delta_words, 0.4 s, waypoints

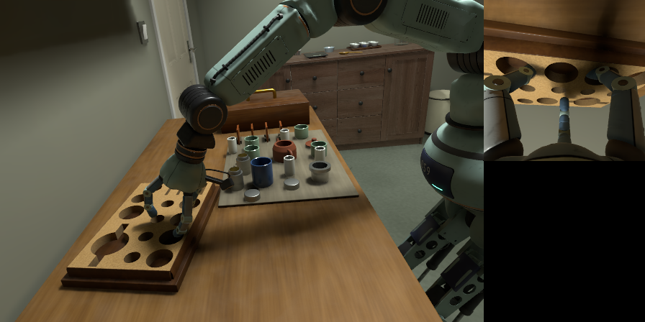R -193 388 601, -41 91 2, -48 -20 -85, 75, tips 0 -53 147, 38 23 147, -34 20 146. Base. Camera 437, -4 41 91, 99 11 0

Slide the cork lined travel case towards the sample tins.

R left 3 down 1 near 64 tipnear 1 close 52t500530495i483481494m518489494 B500500500
